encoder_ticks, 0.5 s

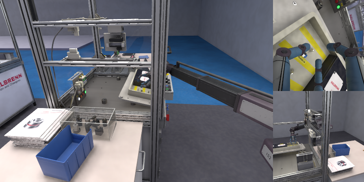R joints 57 231 238 48 -62 -7, 743 -769 135, 81 -3 -59, 26 -88 39, 45, tips 0 -31 147, 26 15 147, -27 15 146. Torso joints 600. Camera 608 503 669, 12 -90 -43, -99 -12 -3
2697,231,238,2599,1337,1969,45,0,-31,147,26,15,147,-27,15,146,600

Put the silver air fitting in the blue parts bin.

2697,231,238,2598,1337,1969,46,0,-31,147,27,15,147,-27,16,147,547
